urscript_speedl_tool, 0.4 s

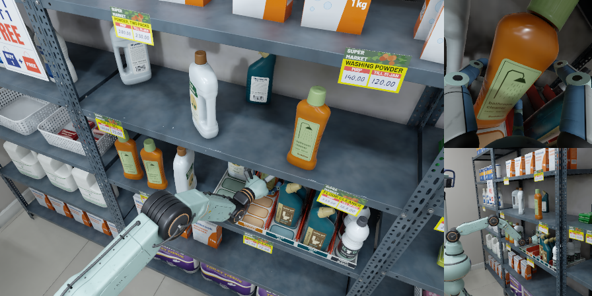R 202 933 845, 69 1 73, 72 3 -69, 104, tips 0 -61 148, 51 30 148, -52 31 148. Base. Camera 1071, 0 69 72, 100 0 0

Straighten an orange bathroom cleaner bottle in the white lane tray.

speedl(in_tool([0.000, 0.001, 0.000, 0.00, 0.00, 0.00]), a=5)
rq_move(116)
set_thumb([0.000, 0.031, -0.004])
set_index([-0.037, -0.030, -0.008])
set_middle([0.039, -0.028, -0.008])
set_base([0.000, 0.000, 0.000])
